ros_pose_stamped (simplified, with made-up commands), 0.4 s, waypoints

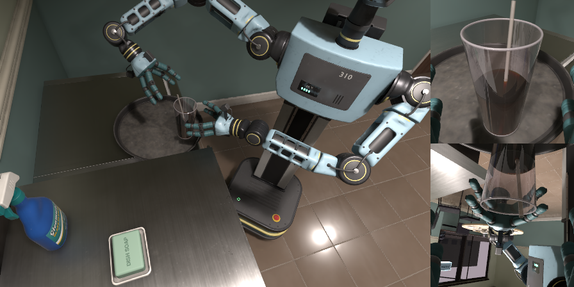R 305 -476 210, -1 79 -61, -99 -10 -11, 112, tips 18 -66 131, 19 66 131, -19 65 131, -19 -66 131. L 293 -352 124, 2 -98 -21, -100 -2 0, 112, tips 19 67 131, 19 -66 131, -19 -66 131, -19 67 131. Camera 850 -74 785, -58 -21 -79, -45 89 10
right_pose: {position: {x: 0.3052, y: -0.4757, z: 0.2095}, orientation: {x: -0.681, y: 0.585, z: 0.290, w: 0.331}}
right_gripper: {position: 0.1117}
right_thumb: {thumb_x: 0.0183, thumb_y: -0.0664, thumb_z: 0.1313}
right_index: {index_x: 0.0186, index_y: 0.0663, index_z: 0.1312}
right_middle: {middle_x: -0.0186, middle_y: 0.0655, middle_z: 0.1311}
right_ring: {ring_x: -0.0186, ring_y: -0.0662, ring_z: 0.1310}
left_pose: {position: {x: 0.2935, y: -0.3517, z: 0.1236}, orientation: {x: 0.556, y: -0.545, z: 0.449, w: 0.438}}
left_gripper: {position: 0.1117}
left_thumb: {thumb_x: 0.0188, thumb_y: 0.0666, thumb_z: 0.1308}
left_index: {index_x: 0.0186, index_y: -0.0661, index_z: 0.1311}
left_middle: {middle_x: -0.0186, middle_y: -0.0664, middle_z: 0.1312}
left_ring: {ring_x: -0.0186, ring_y: 0.0665, ring_z: 0.1314}

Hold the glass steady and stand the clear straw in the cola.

right_pose: {position: {x: 0.3210, y: -0.5169, z: 0.1881}, orientation: {x: -0.757, y: 0.592, z: 0.165, w: 0.223}}
right_thumb: {thumb_x: 0.0183, thumb_y: -0.0663, thumb_z: 0.1314}
right_index: {index_x: 0.0186, index_y: 0.0654, index_z: 0.1309}
right_middle: {middle_x: -0.0186, middle_y: 0.0658, middle_z: 0.1310}
right_ring: {ring_x: -0.0186, ring_y: -0.0662, ring_z: 0.1307}
left_pose: {position: {x: 0.2917, y: -0.2678, z: 0.1732}, orientation: {x: 0.614, y: -0.554, z: 0.418, w: 0.377}}
left_thumb: {thumb_x: 0.0187, thumb_y: 0.0666, thumb_z: 0.1309}
left_index: {index_x: 0.0186, index_y: -0.0660, index_z: 0.1310}
left_middle: {middle_x: -0.0186, middle_y: -0.0660, middle_z: 0.1312}
left_ring: {ring_x: -0.0186, ring_y: 0.0661, ring_z: 0.1313}
